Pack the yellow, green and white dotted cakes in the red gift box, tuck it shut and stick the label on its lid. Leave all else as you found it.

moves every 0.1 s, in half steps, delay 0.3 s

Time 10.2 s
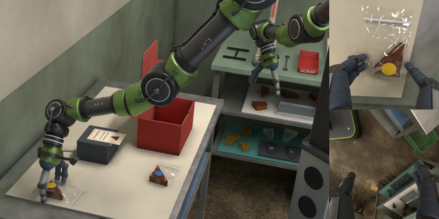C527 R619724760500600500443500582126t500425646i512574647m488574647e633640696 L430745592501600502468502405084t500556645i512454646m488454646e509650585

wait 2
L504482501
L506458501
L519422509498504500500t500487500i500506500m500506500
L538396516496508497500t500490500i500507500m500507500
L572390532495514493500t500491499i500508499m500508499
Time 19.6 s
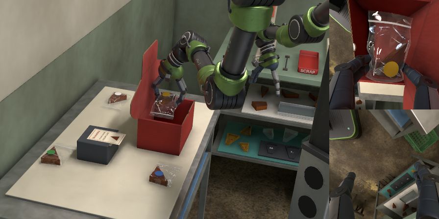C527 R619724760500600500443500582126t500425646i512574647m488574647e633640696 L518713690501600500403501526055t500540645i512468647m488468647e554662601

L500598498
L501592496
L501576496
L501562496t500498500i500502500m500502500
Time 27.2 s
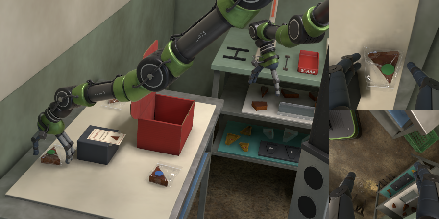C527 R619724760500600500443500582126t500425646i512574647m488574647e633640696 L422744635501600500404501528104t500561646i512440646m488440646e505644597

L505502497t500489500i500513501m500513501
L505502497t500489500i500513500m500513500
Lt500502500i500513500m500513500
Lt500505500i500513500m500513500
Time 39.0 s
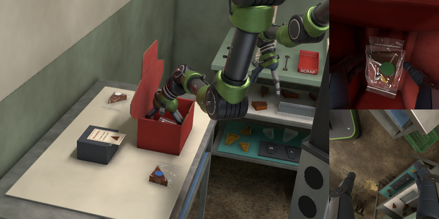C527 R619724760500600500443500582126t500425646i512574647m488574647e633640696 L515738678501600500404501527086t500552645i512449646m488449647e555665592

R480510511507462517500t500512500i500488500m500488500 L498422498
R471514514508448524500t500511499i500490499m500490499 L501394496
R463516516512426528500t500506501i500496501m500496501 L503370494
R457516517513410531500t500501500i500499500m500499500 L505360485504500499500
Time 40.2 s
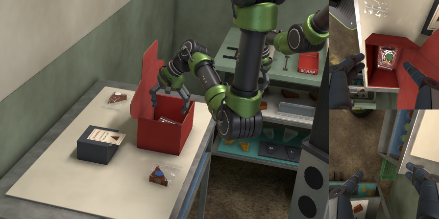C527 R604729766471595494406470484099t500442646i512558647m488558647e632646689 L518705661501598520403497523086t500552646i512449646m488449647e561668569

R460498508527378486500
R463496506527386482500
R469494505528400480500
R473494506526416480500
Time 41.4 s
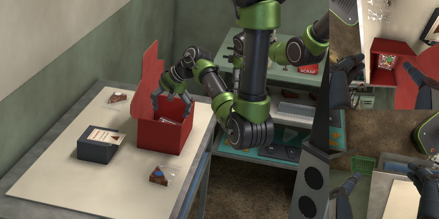C527 R591729769500600498502498400104t500439646i512560647m488560647e629653677 L518704654501596526402495519086t500552646i512449646m488449647e566667556

hold
hold
R503496496
hold
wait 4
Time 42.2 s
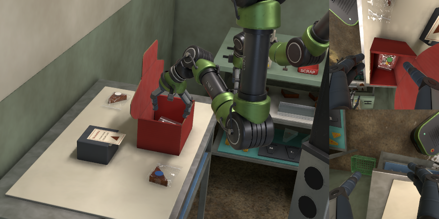C527 R591728769500600499502499400104t500439646i512560647m488560647e630654676 L518704654501596526402495519086t500552646i512449646m488449647e566667556

B500496504
B501491511
B502483520
B503476528
B504469536
B505463543
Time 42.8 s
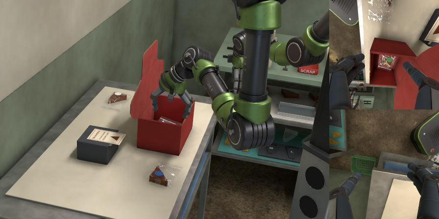C527 R590728769500600499503499400104t500439646i512560647m488560647e630654677 L518704653500596527402496518086t500552646i512449646m488449647e567667557

B506457551
B507451558
B508447564
B509442568
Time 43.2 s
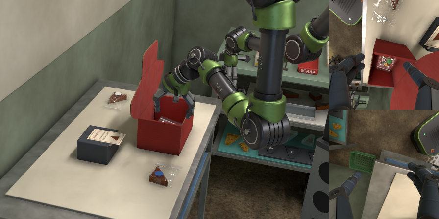C527 R581728774500600499513499401104t500439646i512560647m488560647e629654686 L521704652498596526400495508086t500552646i512449646m488449647e579667560

B509438573
B510435578
B511433581
L502500501 B512430583
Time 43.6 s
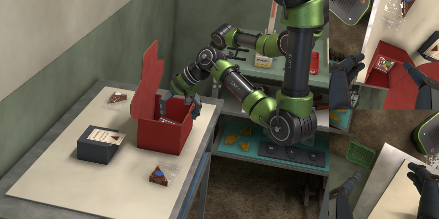C527 R563728779500600499530499405104t500439646i512560647m488560647e626654702 L526704649493596526401495491086t500552646i512449646m488449647e599667569

B512429585
B513428586
B513429585
B512429584
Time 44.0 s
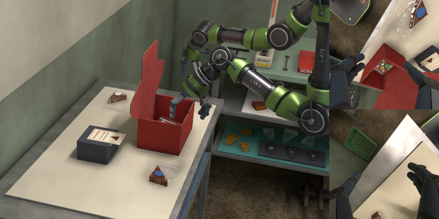C527 R540728782501600499551499414104t500439646i512560647m488560647e619654721 L533704646487596523405495468086t500552646i512449646m488449647e622667585

B511431582
B511433579
B510437576
B509440572
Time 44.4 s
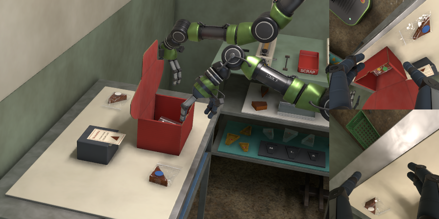C527 R514728779501600499570499429104t500439646i512560647m488560647e606653739 L540704646482596520416495446086t500552646i512449646m488449647e642667608

B508444567
B508449560
B507455554
B506460548
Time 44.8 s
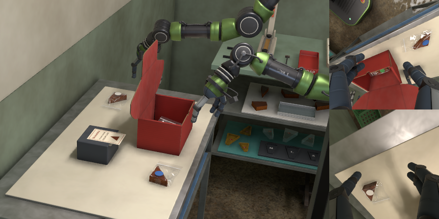C527 R493729771501600499584498446104t500439646i512560647m488560647e591654751 L548704647478596515430495429086t500552646i512449646m488449647e655667632

B504466541
B503472533
B502480524
B502487516
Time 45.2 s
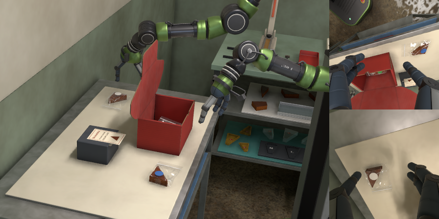C527 R478729763501600499592498460104t500439646i512560647m488560647e578654759 L552704649476596511442495419086t500552646i512449646m488449647e661667651

B501494507
hold
hold
hold
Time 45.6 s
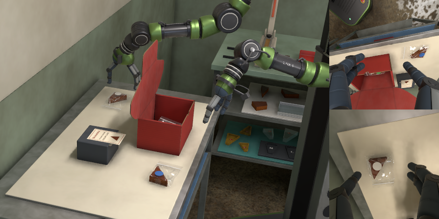C527 R472729758501600499594498467104t500439646i512560647m488560647e572654761 L554704650475596510448495415086t500552646i512449646m488449647e663667660

hold
hold
R497514505500496500500
R491530506500492500500
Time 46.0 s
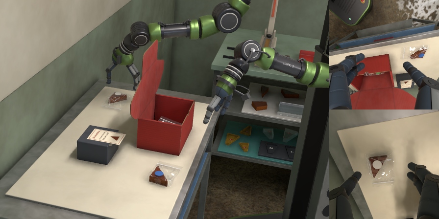C527 R472728757501600500594499467104t500439646i512560647m488560647e572654761 L554704649475596510448495415086t500552646i512449646m488449647e662667660

R487546507500488500500
R485556505500486500500
R491558504500488502500
R494558503
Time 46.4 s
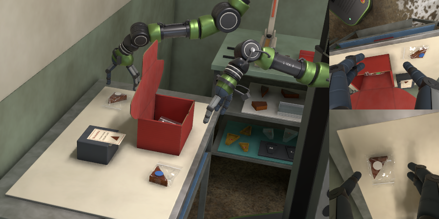C527 R471730758501600499595499469104t500439646i512560647m488560647e571653762 L554704650475596510448495415086t500552646i512449646m488449647e662667660

R498554502
R502548502t500504500i500496500m500496500
R502532500t500511500i500489500m500489500
Rt500511500i500489500m500489500
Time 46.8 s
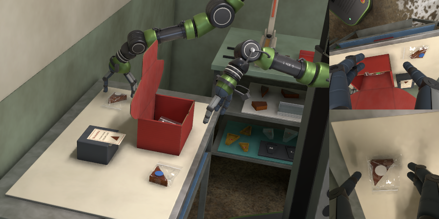C527 R469739759501600500597499475104t500439646i512560647m488560647e565649762 L554704650475596510448495415086t500552646i512449646m488449647e662667660

Rt500512500i500489500m500489500
Rt500512500i500488500m500488500
Rt500512500i500488500m500488500
Rt500512500i500488500m500488500
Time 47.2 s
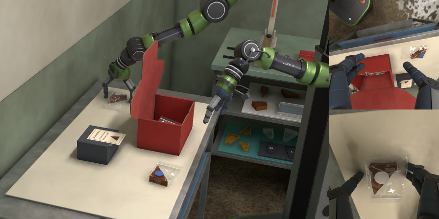C527 R468745759501600500597499475091t500446645i512554647m488554647e558643761 L554704650475596510448495415086t500552646i512449646m488449647e662667660

R506506501t500503500i500498500m500498500
Rt500507500i500495500m500495500
Rt500510499i500492500m500492500
R508506500500500498500
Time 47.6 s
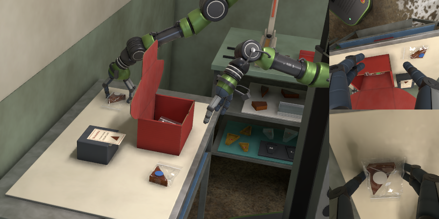C527 R468745759500600500597500475075t500454645i512546646m488545646e558643761 L555704650475596510448495415086t500552646i512449646m488449647e662667660

Rt500510500i500491500
Rt500509500i500491500m500491500
Rt500509500i500491500m500491500
Rt500509500i500492500m500492500
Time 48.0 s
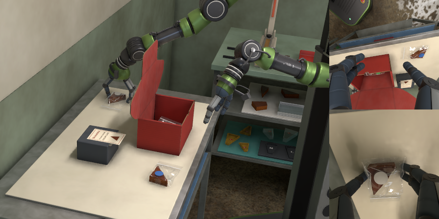C527 R468745758501600500597499475068t500458645i512544646m488543646e558643761 L555704650475596510448495415086t500552646i512449646m488449647e662667660

Rt500509499m500492499
Rt500509499i500492499m500492499
Rt500509499i500491499
hold
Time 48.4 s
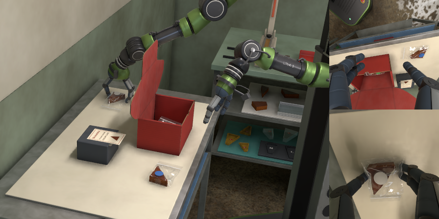C527 R468745759501600500597499475062t500461645i512540646m488540646e557643761 L554704650475596510448495415086t500552646i512449646m488449647e662667660

Rt500507500i500494500
Rt500506500m500497500
Rt500505500i500496500m500498500
Rt500504500m500499500
Rt500503500i500497500m500500501
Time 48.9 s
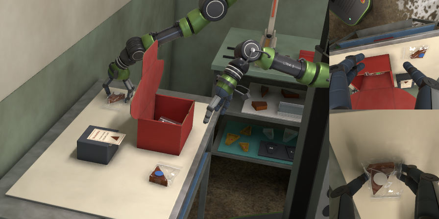C527 R468745759500600500597500475057t500463645i512538646m488535646e557643761 L554704650475596510448495415086t500552646i512449646m488449647e662667660

Rt500502501i500498501
R508490500m500501501
R508468500
R520440500504500497500t500502500
R537414501508500499500
R569406499512500498500
R606408500516504497500
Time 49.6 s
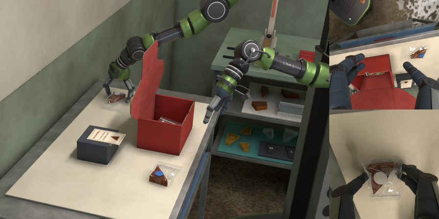C527 R469744759501600500597499475059t500462646i512538647m488537647e560645761 L554704650475596510448495415086t500552646i512449646m488449647e662667660

R638416498517508495500t500503499m500498499
R658424496517512493500
R665430491511514492500
R666434487506516489500
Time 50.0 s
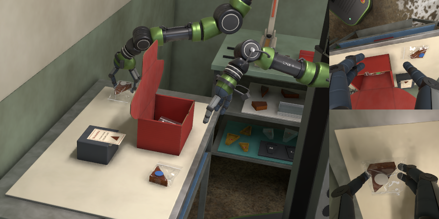C527 R476731759502600505597500475059t500462646i512538647m488537647e577656762 L554704650475596510448495415086t500552646i512449646m488449647e663667660

R667436476502514487500m500499500
R664436465499508486500t500502500
R655434446497502486500
R636430423
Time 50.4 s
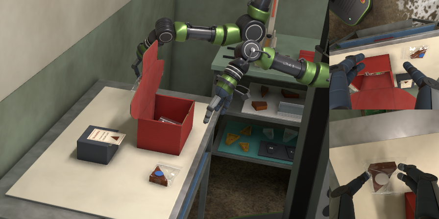C527 R501720758505599511595498469058t500462645i512538647m488537646e599665763 L554704650475596510448495415086t500552646i512449646m488449647e662667660

R606428396500498498500t500503500
R567436369501498506500m500498500
R526452348498496513500i500497499
R491476337494494513500
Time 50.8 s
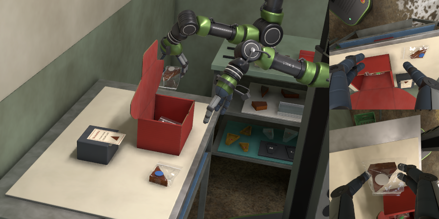C527 R525710751512599511594493466059t500462645i512538647m488537646e616668765 L554704650475596510448495415086t500552646i512449646m488449647e662667660

R470498331490488510500
R456520333487484507500t500502500i500498500m500499500
R450530343485482505500i500499500
R449536361487482505500
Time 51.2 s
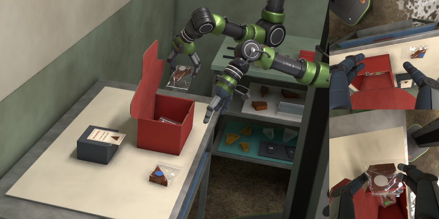C527 R532702729506599511595497468058t500462645i512538646m488537646e615667763 L554704650475596510448495415086t500552646i512449646m488449647e662667660

R451534383487486505500t500502500
R460528408489488504500
R471522432490492502500
R482512461494494501500t500503500i500498500
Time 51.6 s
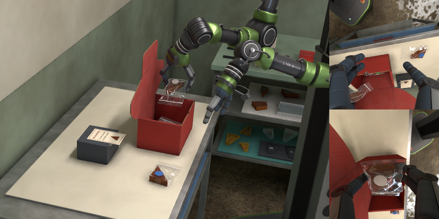C527 R524705704503600505597498476058t500462646i512538646m488537646e604665753 L554704649475596510448495415086t500552646i512449646m488449647e662667660

hold
hold
hold
hold
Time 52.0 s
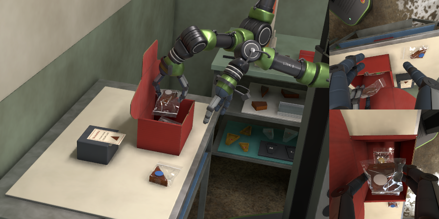C527 R519710691502600500598498482059t500462646i512538646m488537646e598662746 L554704649475596510448495415086t500552646i512449646m488449647e662667660

Rt500502500
hold
hold
hold
